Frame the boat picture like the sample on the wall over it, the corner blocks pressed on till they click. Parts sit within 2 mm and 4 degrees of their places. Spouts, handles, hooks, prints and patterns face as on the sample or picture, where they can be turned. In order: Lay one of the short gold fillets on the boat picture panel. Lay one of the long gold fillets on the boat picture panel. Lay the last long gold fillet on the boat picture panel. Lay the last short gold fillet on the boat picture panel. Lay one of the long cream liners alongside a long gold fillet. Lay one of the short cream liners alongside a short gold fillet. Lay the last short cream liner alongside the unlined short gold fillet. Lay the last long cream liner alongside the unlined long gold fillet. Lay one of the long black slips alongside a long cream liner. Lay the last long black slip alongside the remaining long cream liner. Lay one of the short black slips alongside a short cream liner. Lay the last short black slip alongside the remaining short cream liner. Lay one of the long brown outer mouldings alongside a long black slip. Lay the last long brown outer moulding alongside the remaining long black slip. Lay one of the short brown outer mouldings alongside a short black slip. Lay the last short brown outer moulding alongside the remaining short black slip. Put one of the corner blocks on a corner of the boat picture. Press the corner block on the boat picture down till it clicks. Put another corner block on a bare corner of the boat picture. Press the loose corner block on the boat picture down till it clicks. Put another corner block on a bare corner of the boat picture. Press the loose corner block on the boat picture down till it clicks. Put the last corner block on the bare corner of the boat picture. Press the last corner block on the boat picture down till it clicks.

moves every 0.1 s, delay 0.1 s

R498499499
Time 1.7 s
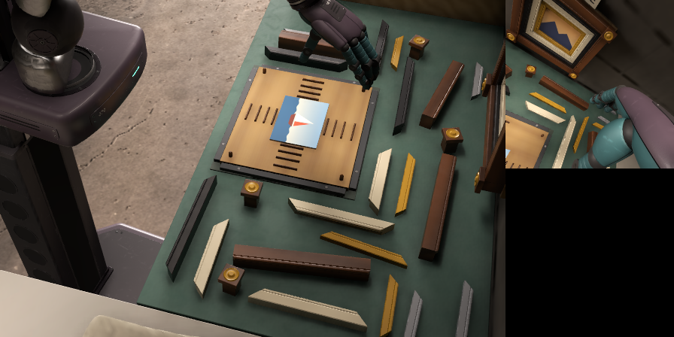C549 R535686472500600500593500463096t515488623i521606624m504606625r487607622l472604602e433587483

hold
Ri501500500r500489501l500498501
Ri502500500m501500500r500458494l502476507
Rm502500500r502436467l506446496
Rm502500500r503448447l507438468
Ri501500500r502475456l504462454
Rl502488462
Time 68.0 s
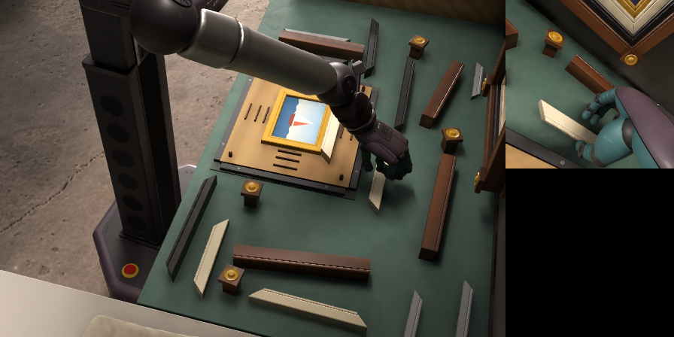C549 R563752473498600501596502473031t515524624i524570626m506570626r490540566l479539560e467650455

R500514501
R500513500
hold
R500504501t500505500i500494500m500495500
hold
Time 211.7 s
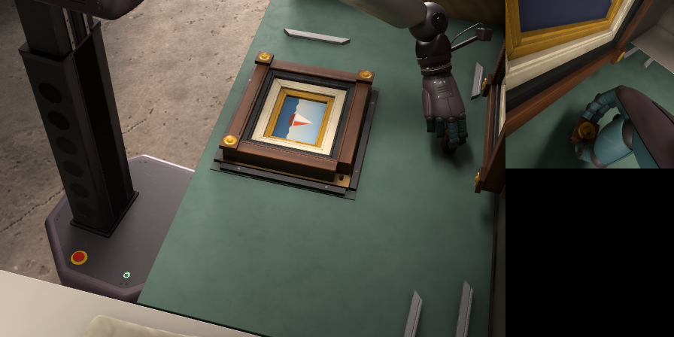C549 R603751497524597502508500400033t515522625i524570626m507570626r490541566l479539559e507661524

Rt500512498i499495499m499495498r500500498l500500499
Rt501521495i499492498m499492497r500500497l500500497
Rt502523494i499491498m499491497
Rt502523493i499488497m500488496r500500497
R496498501t502522494r500500497l501501498
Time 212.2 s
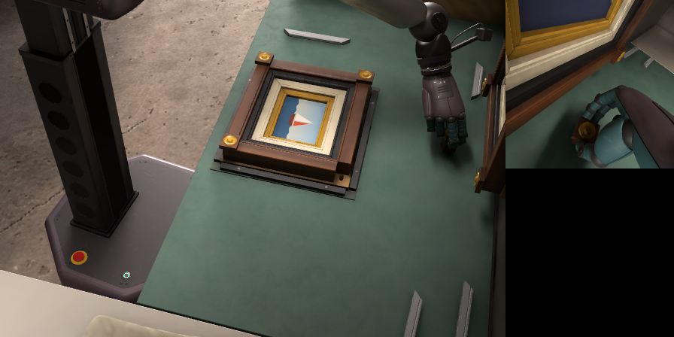C549 R603751497524597502508500400031t515524624i524569625m506569625r490540563l479539557e507661524

R493497502l501501498
R490496503r500500497l501501498
R489497503t501517496i499491498m499491497
R492499502t500506499i500497499m500497499r500500501l500500501
R495501502t500499500i500501500m500501500
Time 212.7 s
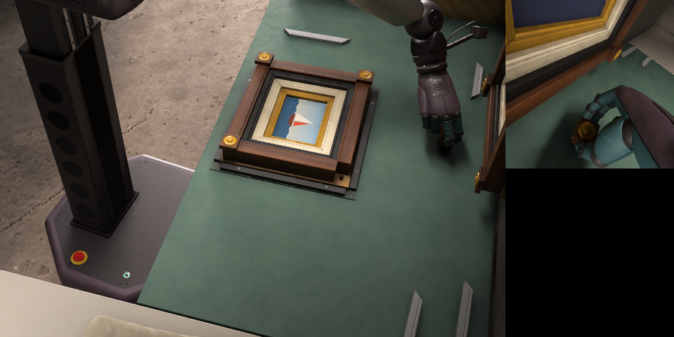C549 R601750498524597501508500400031t515523624i524569625m506569625r490540560l479541554e506657522

Rt500497500i500504500m500503500
R498500500t500496500i500505500m500505500
Rt500493500i500508500m500508500r500500502l500500502
Rt500495500i500505500m500505500l500499503
Rt500498500r500500502
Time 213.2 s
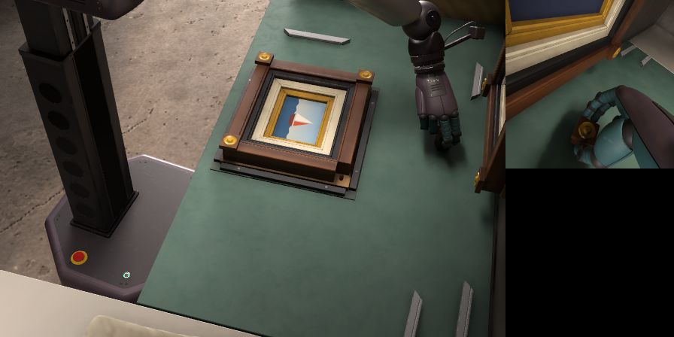C549 R600751498524597502508500400044t515517625i524576625m507576625r490540562l479540556e506656522

Rr500500502l500499502
Rr500500502
Rr500500502l500500501
hold
Re504498508
Re505496514
hold
R499498500
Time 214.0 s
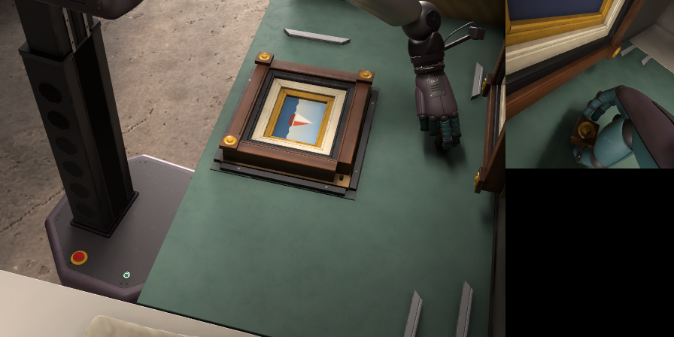C549 R600751498524597502508500400046t515516625i524577625m506577625r490540566l478539559e507655524

R498492500
R497484500e504481513
R489474502500496500500
R479467505500491501500
R462469509499483502500
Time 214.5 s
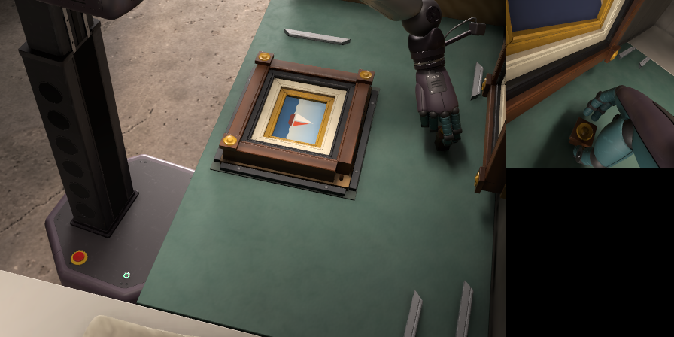C549 R599746499524597502510500400046t515516625i524577625m506577625r490540566l478539559e507644526

R447477512499475504500
R440487515498467505500
R440494516498461506500
R450499514498458507500
R462501511497456507500
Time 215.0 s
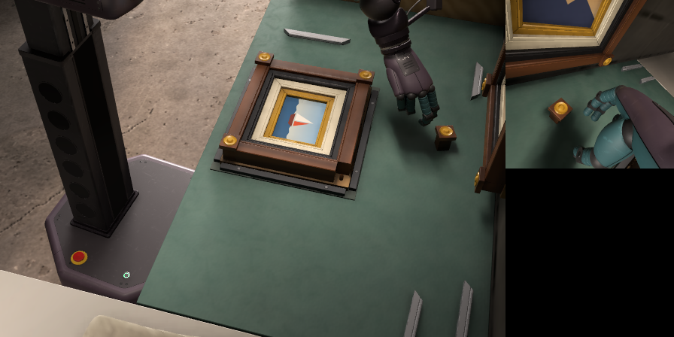C549 R579739504517598507547498412046t515516625i524577625m506577625r490540566l478539559e498619523

R480501505496456507500
R498501501495456506500
R518500495495456504500
R535500491495456503500
R550500487494458502500e525536520
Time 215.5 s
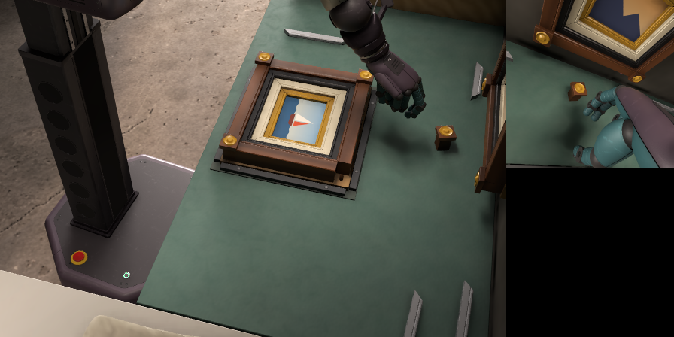C549 R574739505505600508586500450046t515516625i524577625m506577625r490540566l478539559e495616521

R559500486494461502500e528551517
R556505487495468501500e524560506
R547512488496475501500
R531516492498484500500
R517516496
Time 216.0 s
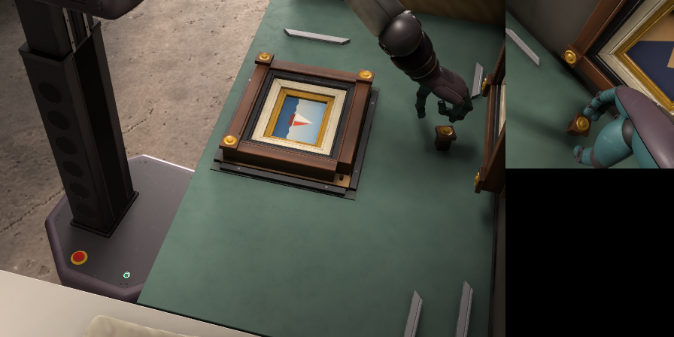C549 R596741500499600501600501498046t515516625i524577625m506577625r490540566l478539559e505635526

R506511498
hold
R500502500500500499500
hold
hold
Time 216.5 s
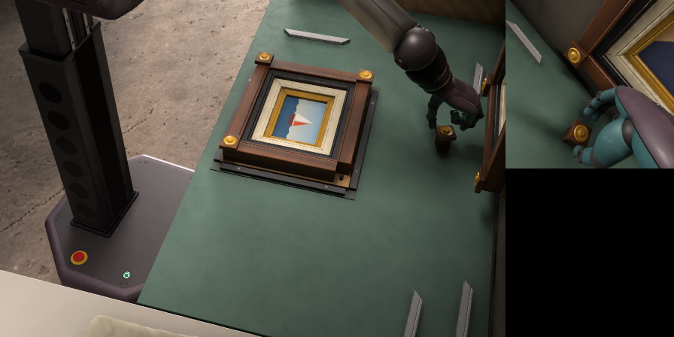C549 R600745499500600500600500506046t515516625i524577625m506577625r490540566l478539559e506644525

hold
R498504499
R498510498499500499500
R498513498
R498513499
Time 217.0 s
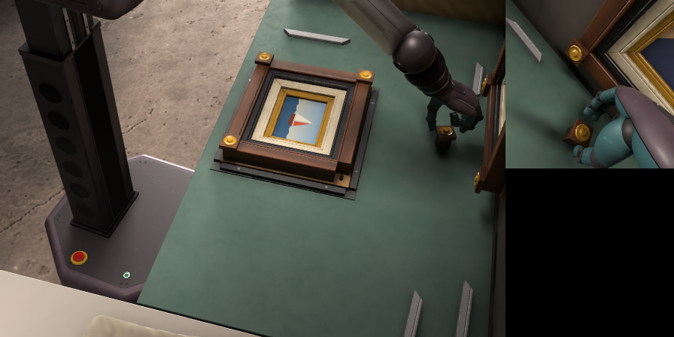C549 R600747498500600500600500506046t515516625i524577625m506577625r490540566l478539559e506646525

hold
R498505500t500505500i500495500m500495500
hold
Rt500506500i500495500m500495500
Rt500505500i500495500m500495500
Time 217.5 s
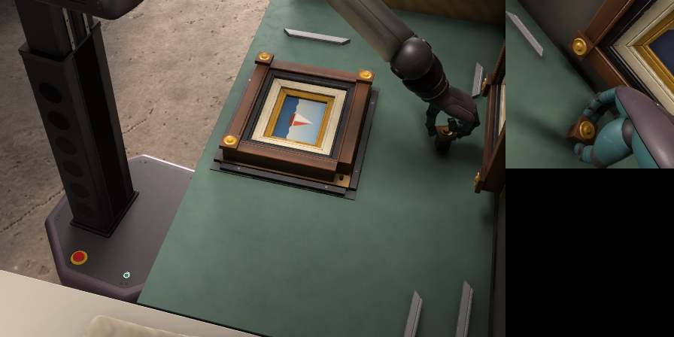C549 R600751498501600500600500506038t515520625i524573625m506573625r490540566l478539559e507648524

Rt500505500i500495500m500495500
Rt500500499i500495500m500498500
Rt500506499i499498500m500498499
Rt501515497i499495499m500495498r500500498l501500498
Rt502523494i499492498m499491497r500500497
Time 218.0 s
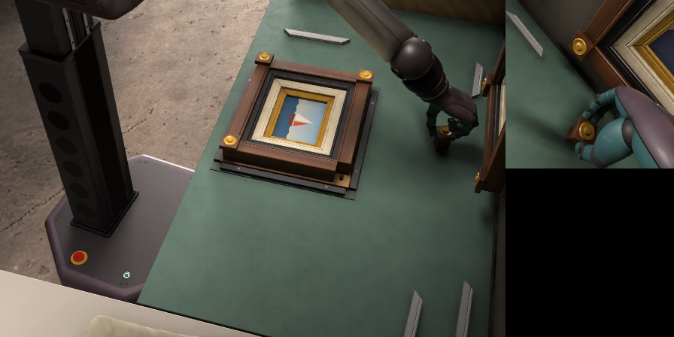C549 R600751498501600500600499506032t515523625i524570626m506570625r490540565l479539559e507648524

Rt502523493i499490497m499490496l501500497
R499497500t502523494i499488497m499488496r500500497
R498491499t502522494m500488496r500500497l501500498
R496483497l500500498
R486475488500501500500r500500497l500500498
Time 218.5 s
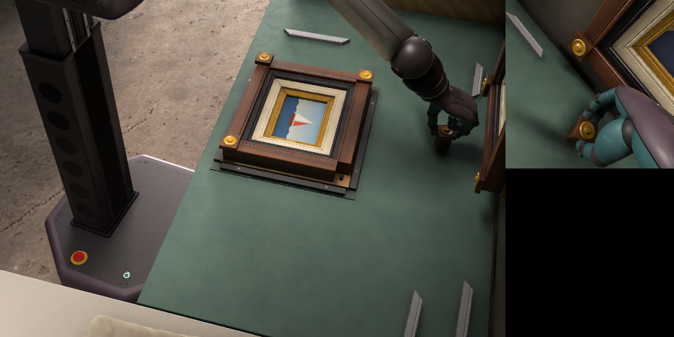C549 R600749498501600499600499506030t515524624i524570626m506570625r490540561l479539556e506648524

R472471477500502500500
R453475460500504500500r500501497l500501498
R437484447500505500500e469458459
R425492439501507500500e462463452
R421496439501508500500r499501498l500501498e456469448
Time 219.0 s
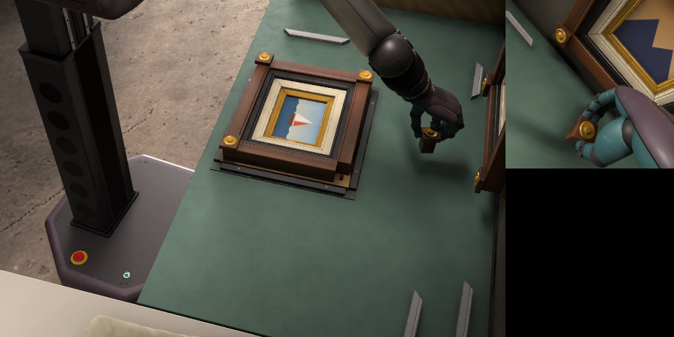C549 R582741482501600499600499500030t515524624i524570626m507570625r490541558l479540553e497630512

R423498445501508500500e454474451
R429499453500509500500
R438499465500509500500r500502499
R447499476500509501500
R457499488500508501500
